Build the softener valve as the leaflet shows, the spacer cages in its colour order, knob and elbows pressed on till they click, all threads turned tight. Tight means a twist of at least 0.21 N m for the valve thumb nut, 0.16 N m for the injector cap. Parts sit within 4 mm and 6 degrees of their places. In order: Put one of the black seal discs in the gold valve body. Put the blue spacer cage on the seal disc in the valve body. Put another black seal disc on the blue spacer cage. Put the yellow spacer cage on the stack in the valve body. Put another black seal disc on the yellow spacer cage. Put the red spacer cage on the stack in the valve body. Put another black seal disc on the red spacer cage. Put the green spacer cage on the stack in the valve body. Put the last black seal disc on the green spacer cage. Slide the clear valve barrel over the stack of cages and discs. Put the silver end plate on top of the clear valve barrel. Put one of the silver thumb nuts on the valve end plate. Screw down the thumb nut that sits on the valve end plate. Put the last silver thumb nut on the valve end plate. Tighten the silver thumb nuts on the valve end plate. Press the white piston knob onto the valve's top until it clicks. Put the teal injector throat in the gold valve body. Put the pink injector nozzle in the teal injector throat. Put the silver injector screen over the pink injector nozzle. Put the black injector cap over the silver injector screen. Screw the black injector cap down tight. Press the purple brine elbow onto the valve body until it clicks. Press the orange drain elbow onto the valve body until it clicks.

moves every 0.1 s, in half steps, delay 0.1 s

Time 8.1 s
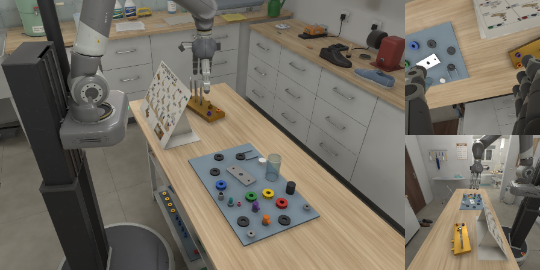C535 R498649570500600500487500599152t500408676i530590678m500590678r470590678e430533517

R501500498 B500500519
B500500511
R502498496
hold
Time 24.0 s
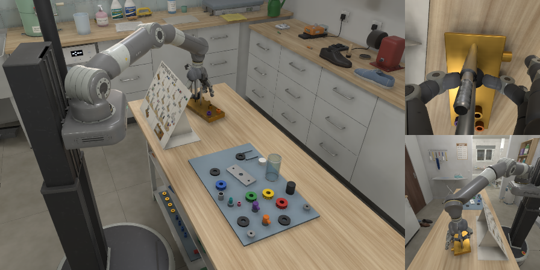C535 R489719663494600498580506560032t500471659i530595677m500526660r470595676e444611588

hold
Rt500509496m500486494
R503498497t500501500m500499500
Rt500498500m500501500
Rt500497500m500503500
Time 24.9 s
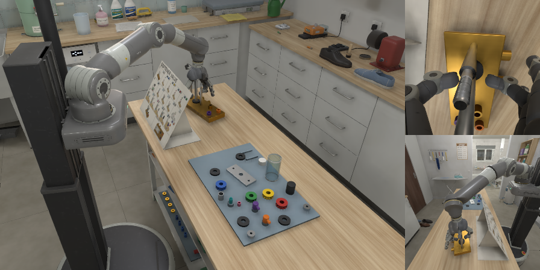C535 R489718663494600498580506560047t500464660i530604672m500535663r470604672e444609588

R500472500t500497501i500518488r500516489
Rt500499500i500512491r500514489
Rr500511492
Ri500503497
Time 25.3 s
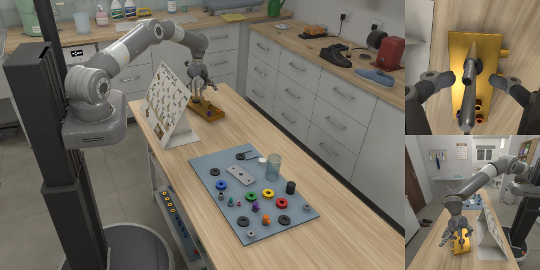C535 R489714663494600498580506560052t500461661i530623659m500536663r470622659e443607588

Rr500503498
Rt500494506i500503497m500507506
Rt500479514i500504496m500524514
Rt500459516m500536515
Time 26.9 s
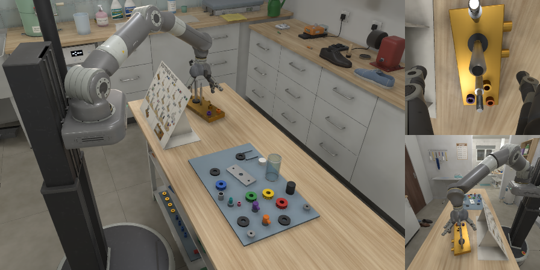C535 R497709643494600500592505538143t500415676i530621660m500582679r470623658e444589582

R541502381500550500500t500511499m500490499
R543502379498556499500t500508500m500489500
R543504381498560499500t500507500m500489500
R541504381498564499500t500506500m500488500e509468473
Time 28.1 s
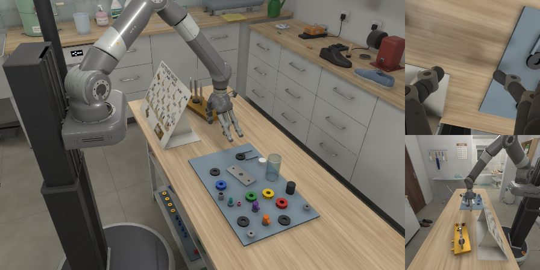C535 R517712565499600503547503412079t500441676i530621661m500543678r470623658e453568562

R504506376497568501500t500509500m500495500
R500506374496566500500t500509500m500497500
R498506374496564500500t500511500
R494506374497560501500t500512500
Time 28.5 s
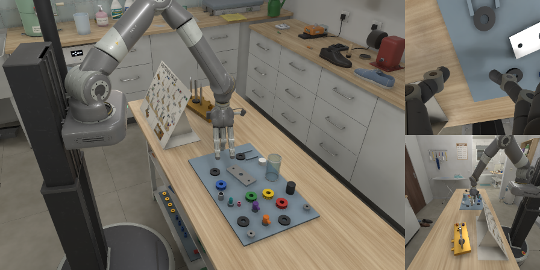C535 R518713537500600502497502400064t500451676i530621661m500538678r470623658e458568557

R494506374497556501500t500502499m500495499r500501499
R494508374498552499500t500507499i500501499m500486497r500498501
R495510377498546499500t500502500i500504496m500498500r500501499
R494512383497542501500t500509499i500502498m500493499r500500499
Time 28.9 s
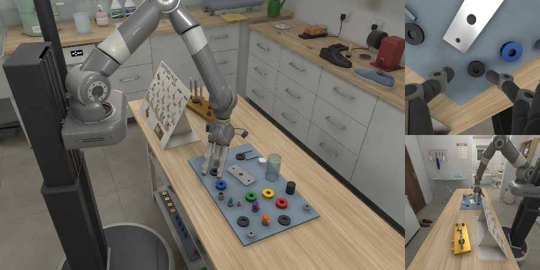C535 R517715509500600501457501410048t500458676i530620661m500530677r470620661e467569548

R495514407499532502500t500502500i500505496m500508501r500503497
R496516436500518500500r500505496
R499510467498508499500m500507501
Ri500504496
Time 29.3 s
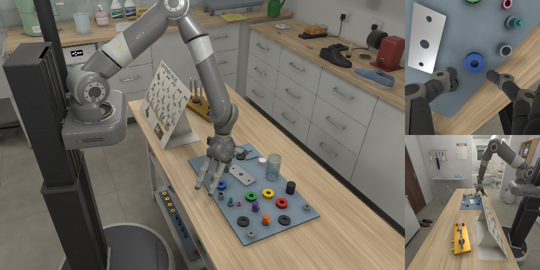C535 R516718494500600500442500418053t500461676i530622659m500537678r470622660e474572541

Rr500505496
hold
R499504497i500504496r500502498
R501522498e514520504
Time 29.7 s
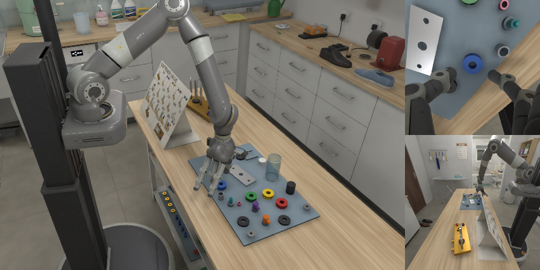C535 R516718494500600500443500418053t500460676i530621660m500537678r470625657e474573541

R503540499
R503546499
R501538498
R498520499
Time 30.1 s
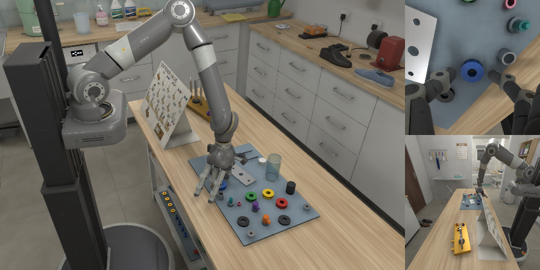C535 R516727494500600500443500418053t500460676i530622660m500537678r470625657e479579541

hold
R500500500
Rt500504500i500503497m500496500
Rt500505500m500495500
Rm500495500
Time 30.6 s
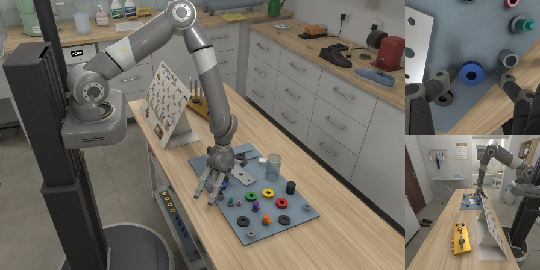C535 R516728494500600500443500418050t500462676i530621660m500536678r470625657e479580540

Rt500505500m500495500
Rt500505500m500495500
Rt500505500m500495500
Rt500500501m500499500
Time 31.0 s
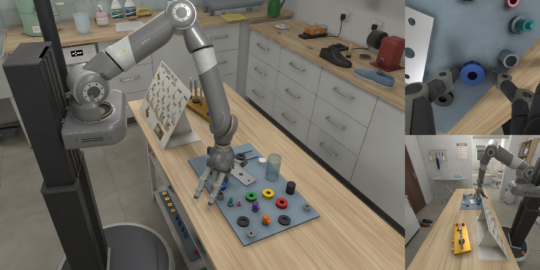C535 R516728494500600500443500418040t500467676i530621661m500530678r470625657e479580540

Rt500505498i500503498m500490497r500497503
Rt500512496i500499501m500480493r500493506
Rt500518494i500495504m500474490r500493506
R500498500i500492506m500475491r500492506
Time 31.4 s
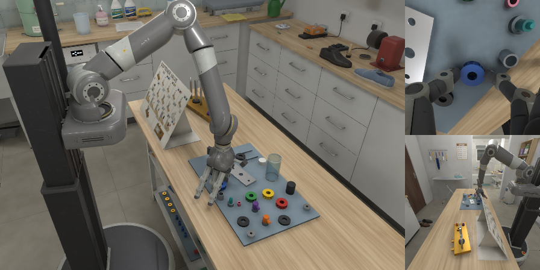C535 R516728494500600500443500418036t500468675i530620661m500528677r470620661e479580540

R500486500t500517495i500492506m500475491r500492506
R500472500i500492506r500492506
R500468500i500492505r500492505
R500472500i500492505r500492505
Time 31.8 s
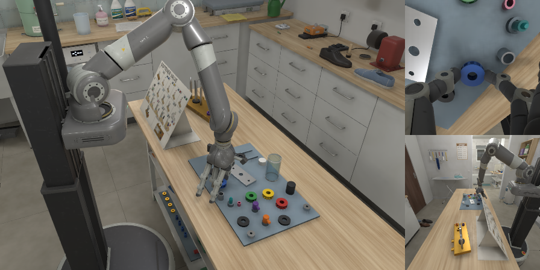C535 R516723494500600500443500418036t500469675i530610669m500528677r470611668e477576541

R500484500r500492505
R500494500i500494503r500492505
Ri500494503r500493504
hold
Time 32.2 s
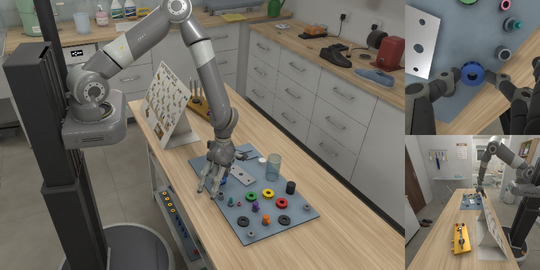C535 R516721494500600500443500418036t500469675i530602673m500528677r470601674e476575541

R500498504i500494503
R500492526500494500500r500498501
R502482553500484500500
R504472584500472500500i500497501r500498501
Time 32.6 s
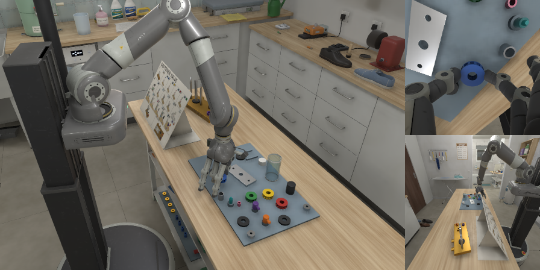C535 R516719500500600500447500415036t500469675i530597676m500528677r470598675e473573544

R506464606500464500500
R506462615499456502500
R506462617499450502500
R506462617502446501500
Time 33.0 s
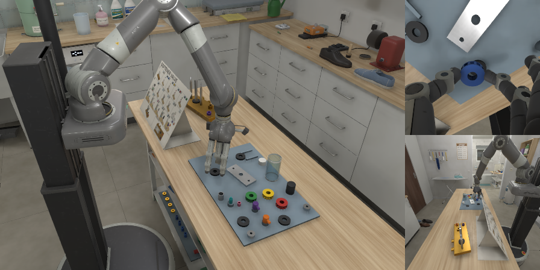C535 R518711524500600499478499402036t500469675i530594676m500528677r470597676e460567554

R504462616502442501500
R505462619500438500500e453484526
R502464620500436500500e458488524
R498466620502432501500e463488517
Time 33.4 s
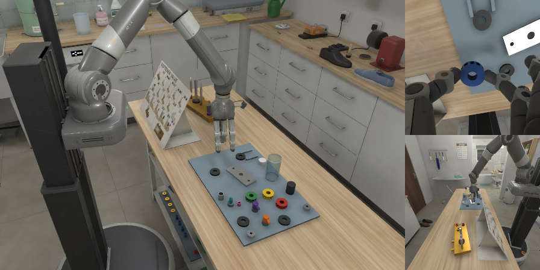C535 R518702551500600499525499403036t500469675i530594676m500528677r470597676e450563560

R495466617502432501500
R491468615500432500500
R485470619500430500500
R483474621502430501500
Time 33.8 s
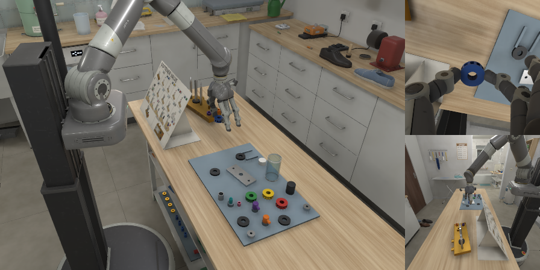C535 R516695577500600499571499430036t500469675i530594676m500528677r470597676e443561563

R482476618502430501500
R475478617502432501500
R471480618500434500500
R466482618500436500500
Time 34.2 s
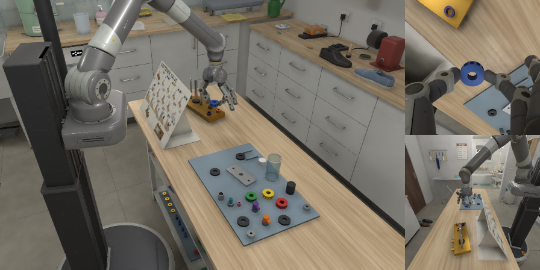C535 R511690603500600499597500476036t500469675i530594676m500528677r470597676e440563566

R462482618502438501500
R461484616502440501500e490526530
R460488613502444501500
R456490616500448500500
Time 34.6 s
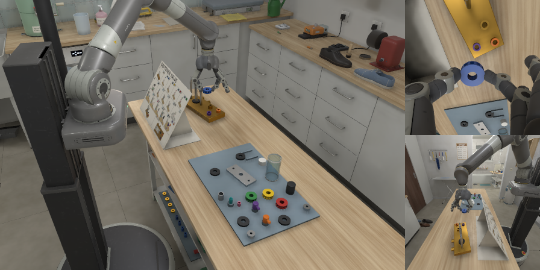C535 R502687629500600500597500522036t500469675i530594676m500528677r470597676e438568573

R459490615500452500500
R458492612502458501500
R459496609502464501500
R469502587503474499500
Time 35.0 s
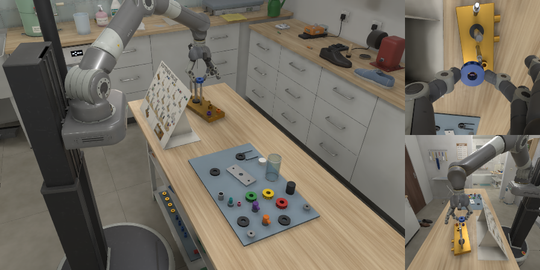C535 R492685654500600499585501553036t500469675i530594676m500528677r470597676e438581581

R478508558503482499500
R489504528
R497500507
R500498500502500501500
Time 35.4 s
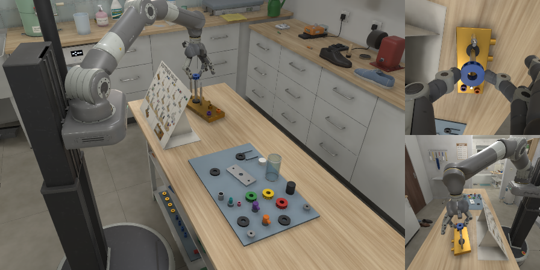C535 R489686663500600500580500560036t500469675i530594676m500528677r470597676e437587584

hold
hold
R502510501
R502522501
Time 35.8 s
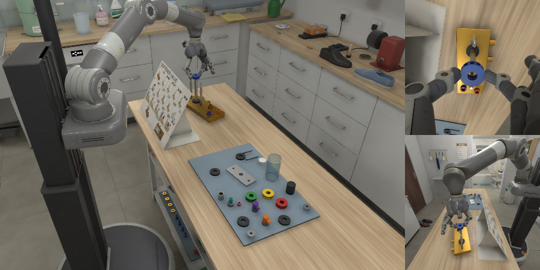C535 R489687663500600500580500560036t500469675i530594676m500528677r470597676e438587584

R500532500
R501538498
R501552498
R500566500
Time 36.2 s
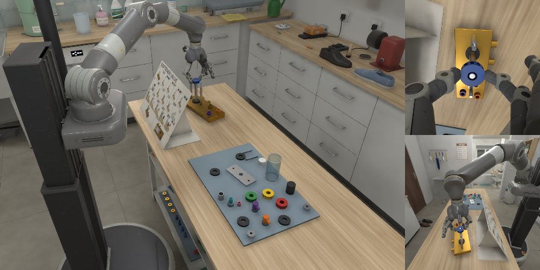C535 R489696663500600500580500560036t500469675i530594676m500528677r470597676e439592586

R500574500
R500574500
R500568500
R500562500
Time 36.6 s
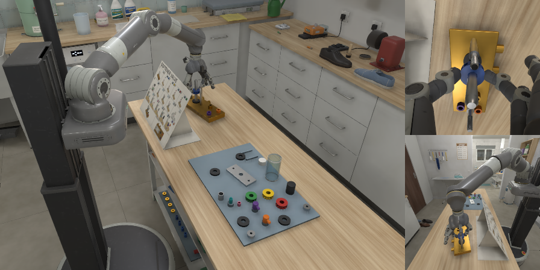C535 R489712663499600500580501560036t500469675i530594676m500528677r470597676e441601588

R501548498
R501532498
R500514500
hold
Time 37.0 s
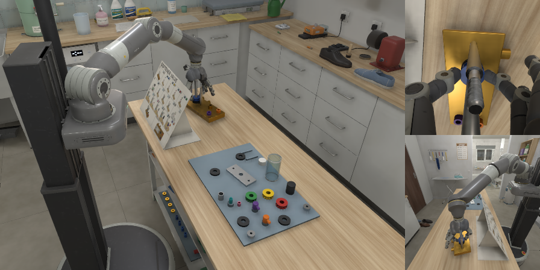C535 R489720663500600500580500560036t500469675i530594676m500528677r470597676e442606589

hold
hold
R500498500t500513496m500481494
Rt500504499m500493499
Rt500499500m500501500
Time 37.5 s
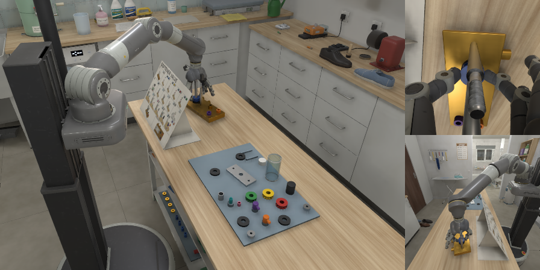C535 R489720663500600500580500560036t500469675i530594676m500529677r470597676e441606589

R500498500t500498500m500502500
Rt500497500m500503500
Rt500496500m500503500
Rt500494500i500515492m500506500r500513492
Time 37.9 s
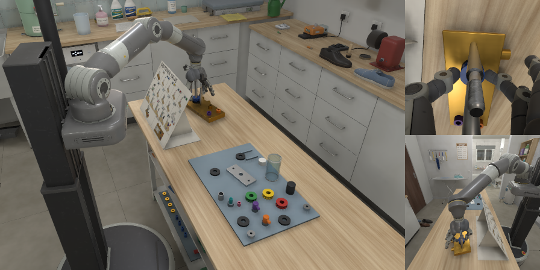C535 R489719663500600500580500560042t500466675i530594676m500531678r470597676e441606589

Ri500517491r500520487
Ri500517490r500520487
Ri500516489m500502500r500515490
Rt500499501i500513490r500509493
